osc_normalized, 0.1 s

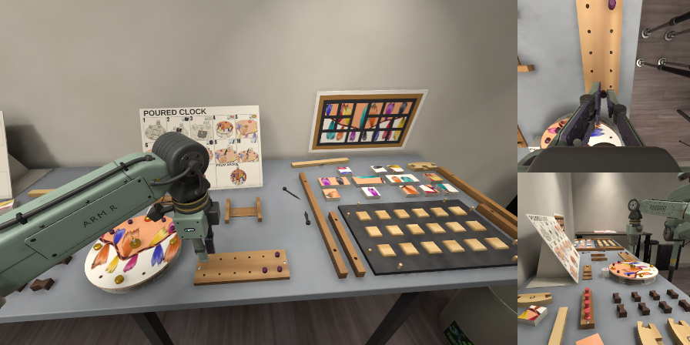R 547 116 948, 0 -1 -100, -100 -3 0, 10. Base. Camera 245 -2 1363, 83 -2 -55, -2 -100 0

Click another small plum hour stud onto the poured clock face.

[0.013, 0.130, 0.001, 0.000, 0.000, 0.000, 1.00, 0.000, 0.000, 0.000]
